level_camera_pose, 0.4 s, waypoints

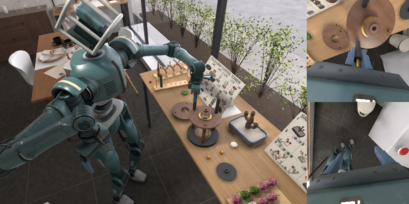R -234 622 418, 0 100 0, -51 0 -86, 97. L 193 772 899, 1 100 1, -25 1 -97, 19. Base. Camera 1053, -4 66 75, 100 7 0
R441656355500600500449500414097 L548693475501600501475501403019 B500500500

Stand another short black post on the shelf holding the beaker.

L548695475501600501475501403009
